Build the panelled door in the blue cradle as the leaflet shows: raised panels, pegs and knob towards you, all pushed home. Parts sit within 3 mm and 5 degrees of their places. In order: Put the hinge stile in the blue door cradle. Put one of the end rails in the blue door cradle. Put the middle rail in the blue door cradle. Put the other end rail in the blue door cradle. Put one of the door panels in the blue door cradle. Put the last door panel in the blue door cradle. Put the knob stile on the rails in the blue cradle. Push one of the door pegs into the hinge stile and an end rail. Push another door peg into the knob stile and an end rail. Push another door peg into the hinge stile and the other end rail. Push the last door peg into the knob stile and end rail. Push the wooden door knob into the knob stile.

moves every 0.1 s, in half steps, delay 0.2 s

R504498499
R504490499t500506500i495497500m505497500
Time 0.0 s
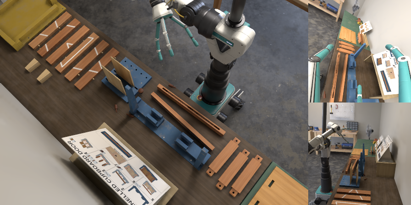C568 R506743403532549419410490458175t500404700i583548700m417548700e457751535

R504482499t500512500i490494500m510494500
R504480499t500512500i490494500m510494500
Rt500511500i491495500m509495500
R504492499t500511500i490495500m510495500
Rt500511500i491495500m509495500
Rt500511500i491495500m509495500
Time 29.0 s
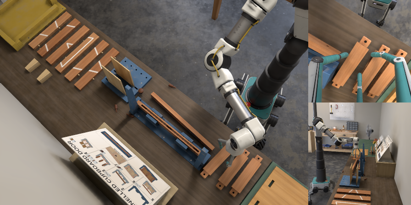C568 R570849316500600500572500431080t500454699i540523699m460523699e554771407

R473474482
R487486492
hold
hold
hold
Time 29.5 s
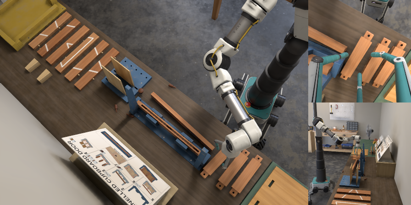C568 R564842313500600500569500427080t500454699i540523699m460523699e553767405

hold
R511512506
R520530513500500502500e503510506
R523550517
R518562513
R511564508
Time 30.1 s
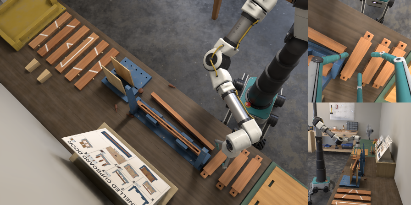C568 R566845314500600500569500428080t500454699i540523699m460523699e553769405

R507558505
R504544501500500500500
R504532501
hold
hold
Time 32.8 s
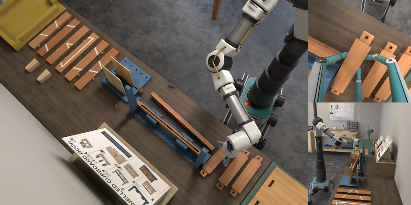C568 R568855316500600500569500427049t500454703i521509699m478510700e556772406

R561424579481500519500
R572420594475500522500
R572420596473500524500
R569424590473498524500
R555430578474498526500
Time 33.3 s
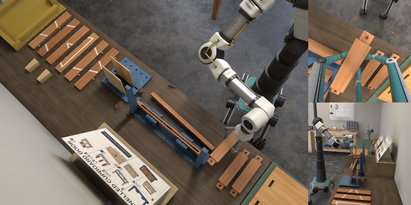C568 R578837331486598485569499428050t500454703i521509699m478509700e548775423

R539438567474498528500e490506538
R520442549470500529500e489502532
R502448536468500531500
R481456521467498534500
R465460508463498536500
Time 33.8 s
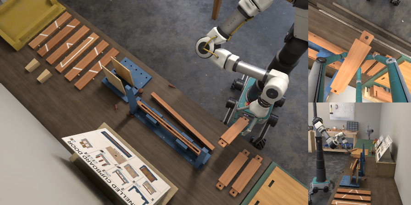C568 R584823343466587464570498429050t500454703i521509699m478509700e546777431

R446466492462498538500
R432472480460498541500
R420476470460498541500
R415480465460498541500
R413480463460498541500e470474527
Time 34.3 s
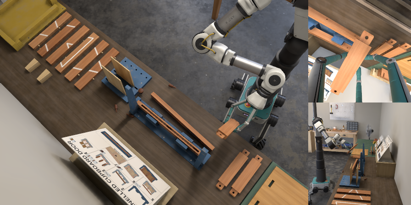C568 R570815339446561442572498430050t500454703i522509699m478509700e541775438

R411482461460498541500e473474522
R411482459460498539500e476476516
R410486457462498538500
R410490457464498538500
R412498453467498536500
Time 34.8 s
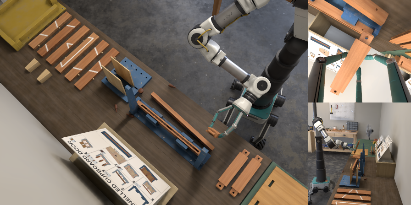C568 R551809330434528430573499431050t500454703i522509699m478509699e537771442

R424514453475498524500
R442532454486498514500
R466540467e510506476
R485538482498500502500
R497524494
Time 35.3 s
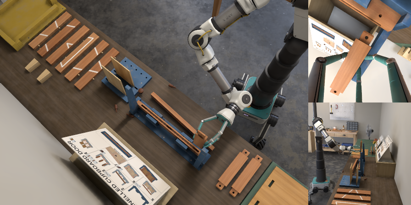C568 R534811320432500427573500432049t500453703i522509699m478509699e537771440

hold
R503502504
hold
R502498502
hold
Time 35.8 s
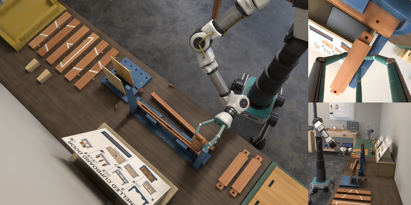C568 R533815319432500427573500432049t500453703i522509699m478509699e539772437

R504498499500502500500
R506500497498506500500
R507504495498508500500
R508506497
R506506497
R502508502
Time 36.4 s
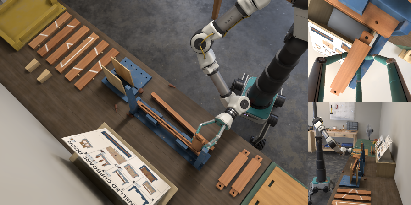C568 R533816318430500429571499430049t500453703i522509699m478509699e541774435

R502510502
R502516502
R502520500
R504524501
R504528501
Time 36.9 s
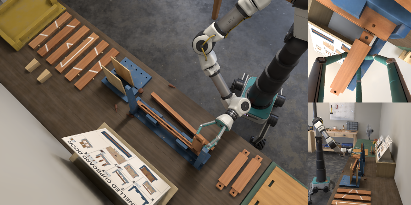C568 R533819318429499429571499429049t500453703i522509699m478509699e543776435

R504530501
R502528502
R502524502
R502516502
hold
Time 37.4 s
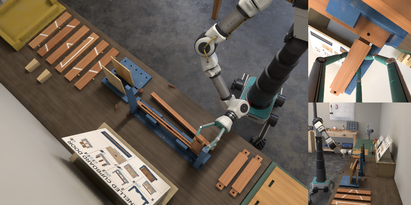C568 R533826318429499429571499429049t500453703i522509699m478509699e545778434

hold
hold
R505500503t500521498i502504500m499503500
R509498509t500507499i501501500m500501500
R526492526t500499500i500499500m500499500e494498511
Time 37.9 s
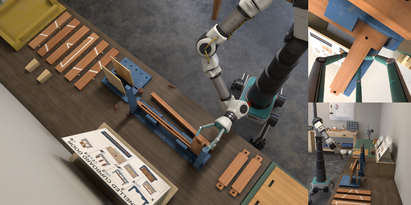C568 R533827318429499429571500429050t500454703i521510699m477510700e546779434

R546488545t500495500i500496500m500496500e493500521
R553486554t500496500i501497500m499497500
R549486553t500498500i502500500m498499500
R532490533t500494498i511507500m489507500
R517494516t500491498i519513500m482513500
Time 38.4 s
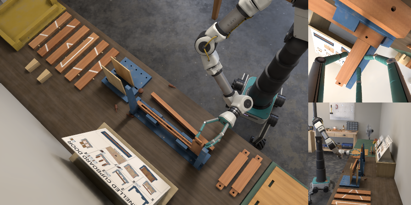C568 R541825327430500429571499430054t500450703i523510699m476510700e545779438

Rt500494498i516512500
Rt500499499
Rt500503499m498503500
Rt500504499
Rt500504499
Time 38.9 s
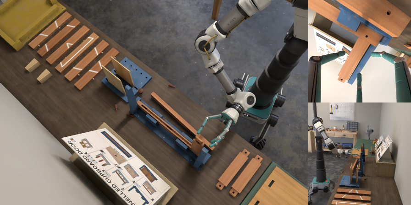C568 R542825328429500429571499429088t500444700i541524700m458523700e545779439

Rt500504500
Rt500504500 B500504500
B499515500
B499530500
Rt500501500 B498544501
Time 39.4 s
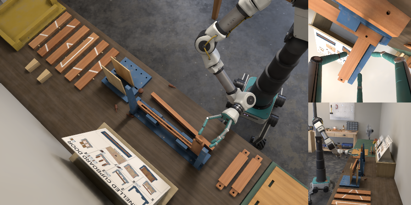C568 R543825328429500429571499429084t500450700i542524700m459524700e546780439

B498553501
R514494496 B498556500
B498554500
B498546501
B498534501
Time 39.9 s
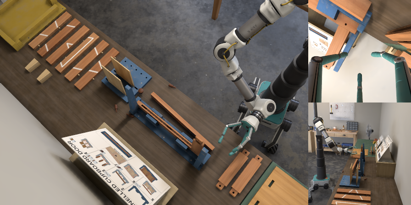C568 R572824315430499429571500430083t500451700i542524699m459524700e574780425

B499519500
hold
hold
hold
hold
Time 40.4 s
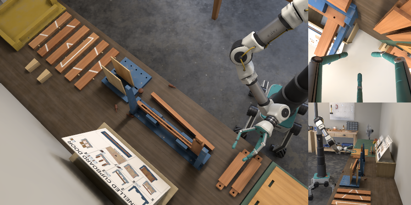C568 R580825311429499429571500429083t500452700i542524699m459524700e582779423

hold
hold
hold
hold
hold
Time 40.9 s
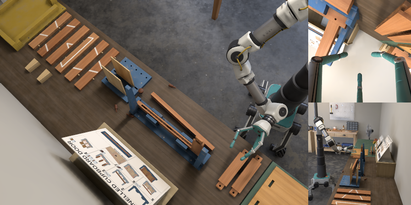C568 R579825311430500429571499430083t500452700i542524699m459524700e582779422

hold
R502498498507500493500 B500500500
R503500495516500485500
R502502489528500475500
R502506488535500468500
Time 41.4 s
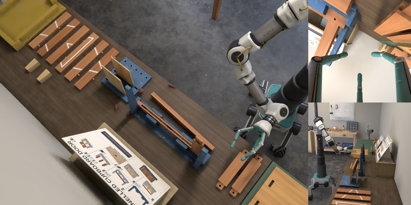C568 R579825311430505429571499430083t500452700i542524700m459524700e581779423

R502506486541500463500
R503506483542500461500e467464499
R501506482542498461500e466460491
R501508482542498461500e469458485
R499508482542498459500
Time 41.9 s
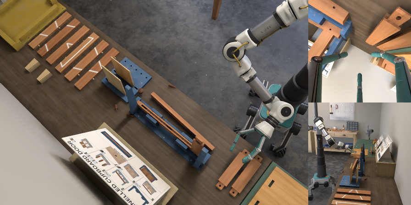C568 R579829308434538435571501429083t500452700i542524700m459524700e576774424

R501508482542498459500
R501508480542498459500
R499508480542500461500
R499510478544500459500
R499512480544498459500
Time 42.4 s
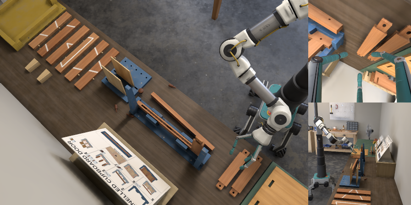C568 R580835305454576454572502431083t500452700i542524700m459524700e571765417

R497512478544498459500
R497512478542498459500
R497512478542498459500
R499514480540498459500
R499512482535498464500
